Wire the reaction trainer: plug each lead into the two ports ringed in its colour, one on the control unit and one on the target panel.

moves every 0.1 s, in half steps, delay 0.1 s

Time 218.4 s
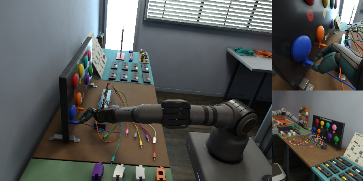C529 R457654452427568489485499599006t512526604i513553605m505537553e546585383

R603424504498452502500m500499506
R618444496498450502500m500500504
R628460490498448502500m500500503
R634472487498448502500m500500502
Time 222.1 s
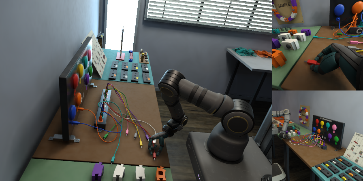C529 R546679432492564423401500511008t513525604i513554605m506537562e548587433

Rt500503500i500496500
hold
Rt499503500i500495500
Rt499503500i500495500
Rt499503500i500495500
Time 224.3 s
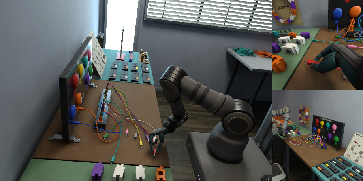C529 R544669434488564424401501516002t513528604i514549605m506537555e549578430

R452372544500546502500e545380451
R445370549500550502500e555382443
R440372551500550500500
R432378551500550500500t500506498i500494498
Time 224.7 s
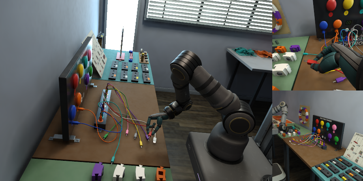C529 R535650441470565430408500540002t513528604i514549605m506537555e557559422

R424388550500552500500t501507498i501493498m500500499
R414400548500552502500t501508497i501492497
R409414545500554502500t501509497i501491497m500501498
R401430542500554502500t501510497i501489496
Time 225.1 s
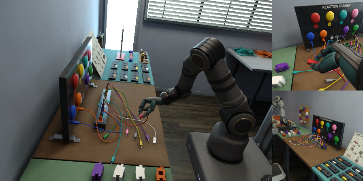C529 R522633449452565441422500563002t513529604i514549605m506537554e569546412

R395444541500554502500t501511497
R387456541500554502500e511492459
R381466544500554500500
R374472547500554500500
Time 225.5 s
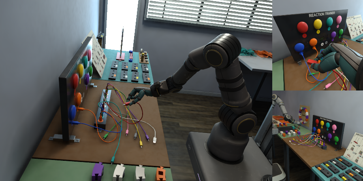C529 R505625456437564457444500583002t513529604i513549605m506538553e573542405

R369476550500554500500
R367482552500552500500
R364488547502552500500
R366500537502552500500
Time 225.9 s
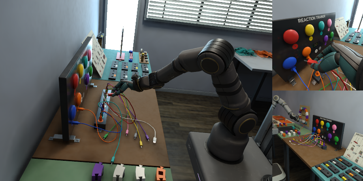C529 R485622465427564475469501595002t513529604i513549605m506538553e566548401

R370516524502550500500
R375532509500546500500
R385540498500542500500
R401536495500532500500
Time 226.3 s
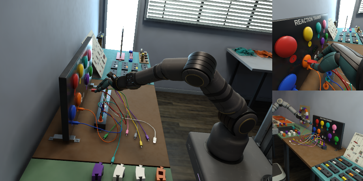C529 R466624468424564495494501600002t513529604i513549605m506538553e555559397

R423528497
R452516498502510500500e477534514
Re490516512
Rt501507498i501493498
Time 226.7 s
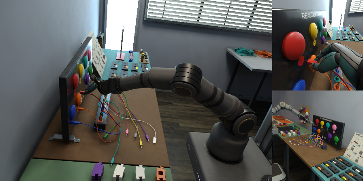C529 R456628468423564502503500600002t513529604i513549605m506538553e550566399

Rt501504499i501496499
Rm500499501
Rt500504499
Rm500499502
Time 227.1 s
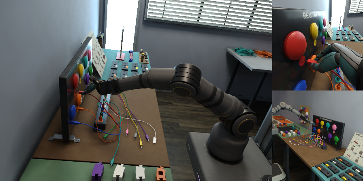C529 R455628468423564502503500600002t514529604i514549606m506537554e550566399

R500500502498500498500
R498500500500498488500
R494496499499494480500
R490496498501494480500
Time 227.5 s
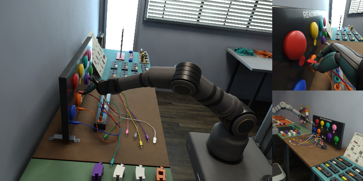C529 R455628468426568502502500600002t514529604i514549606m506537555e551565403

R489498502
R487502504
R487502502
R491502503498500500500
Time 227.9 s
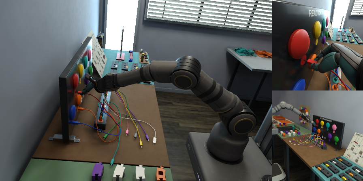C529 R454628468430572501500499600002t513529604i514549606m506537555e551564408

hold
hold
hold
hold
R494498499500494500500t502508497i501492497
